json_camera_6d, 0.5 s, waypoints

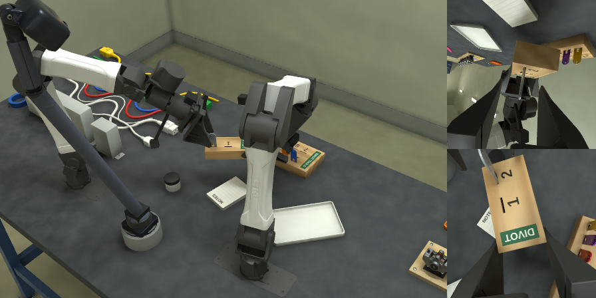R 62 -6 1472, -52 61 60, 14 -64 76, 61. L -40 -30 1445, 85 44 28, 8 -63 77, 54. Camera 1063, -7 -77 -64
{"right": {"position": [0.062, -0.006, 1.472], "rotation": [-0.845, -0.476, -0.243, 0.139, -0.635, 0.760], "gripper": 0.061}, "left": {"position": [-0.040, -0.030, 1.445], "rotation": [-0.513, 0.637, 0.575, 0.075, -0.635, 0.769], "gripper": 0.054}}

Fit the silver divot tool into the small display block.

{"right": {"position": [0.062, -0.006, 1.472], "rotation": [-0.845, -0.476, -0.243, 0.140, -0.636, 0.759], "gripper": 0.051}, "left": {"position": [-0.029, -0.029, 1.444], "rotation": [-0.507, 0.641, 0.577, 0.080, -0.631, 0.772], "gripper": 0.038}}
